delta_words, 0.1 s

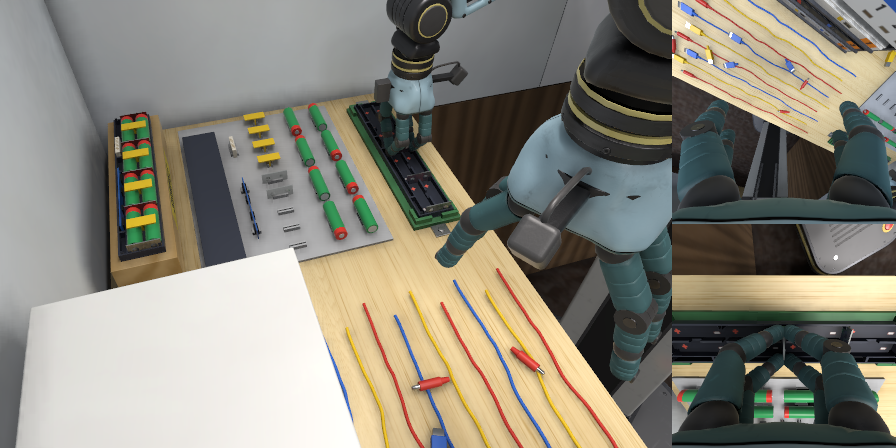R 109 527 679, -1 100 0, 31 0 -95, 0, tips 19 -6 130, 19 6 130, -19 6 131, -19 -6 131. L 146 293 218, 0 100 0, -73 0 68, 112, tips 19 66 131, 19 -66 131, -19 -66 131, -19 66 131. Base. Camera 561, 0 73 69, 100 0 0

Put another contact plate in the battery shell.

R right 0 tipaway 0t500499500i500501500m500501500r500499500 L right 0 B500500500
